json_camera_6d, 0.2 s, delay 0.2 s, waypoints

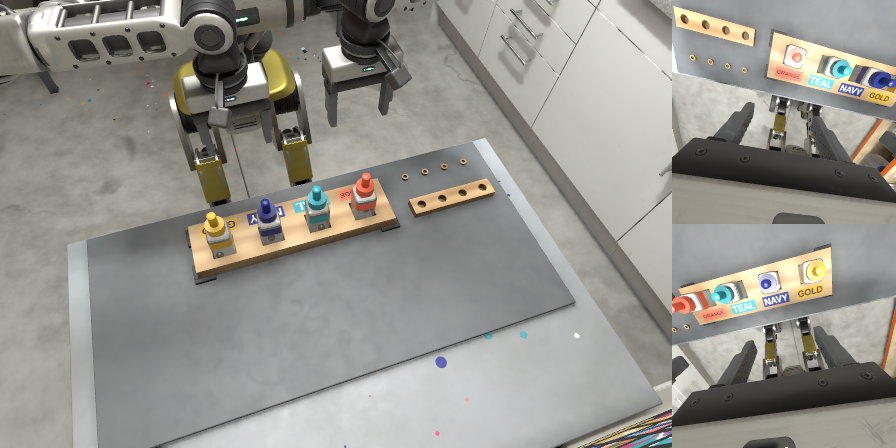R -153 -133 716, -2 52 85, -95 26 -18, 80. L 37 -186 752, -2 53 85, -95 26 -18, 80. Base. Camera 763, 2 -53 -85
{"right": {"position": [-0.153, -0.133, 0.716], "rotation": [0.317, 0.810, -0.493, -0.948, 0.262, -0.179], "gripper": 0.080}, "left": {"position": [0.037, -0.186, 0.752], "rotation": [0.320, 0.808, -0.495, -0.947, 0.262, -0.185], "gripper": 0.080}, "base": [0.000, 0.000, 0.000]}

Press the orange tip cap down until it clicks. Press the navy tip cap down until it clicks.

{"done": true}
